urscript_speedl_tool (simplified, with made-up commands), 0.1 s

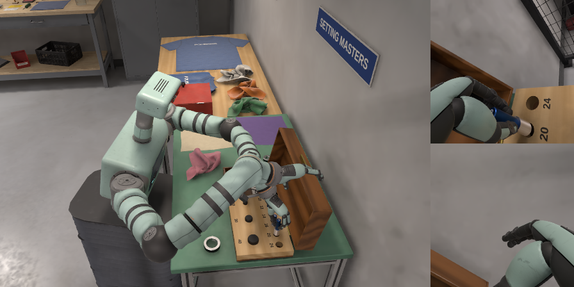R 239 683 720, 46 84 29, 88 -47 -3, 81, tips 13 -10 103, 18 89 104, 3 90 105. L 192 912 753, 2 100 -2, -80 3 60, 7, tips 13 -30 104, 18 -51 105, 3 -49 105. Base. Camera 1847, -1 60 80, 100 2 0

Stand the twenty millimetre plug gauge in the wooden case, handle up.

right: speedl(in_tool([0.000, 0.000, 0.000, 0.00, 0.00, 0.00]), a=5)
right: rq_move(0)
right: set_thumb([0.000, 0.000, 0.000])
right: set_index([0.000, 0.000, 0.000])
right: set_middle([0.000, 0.000, 0.000])
left: speedl(in_tool([-0.002, 0.002, 0.010, 0.04, -0.01, 0.00]), a=5)
left: rq_move(255)
left: set_thumb([0.000, 0.000, 0.000])
left: set_index([0.000, 0.000, 0.000])
left: set_middle([0.000, 0.000, 0.000])
set_base([0.000, 0.000, 0.00])
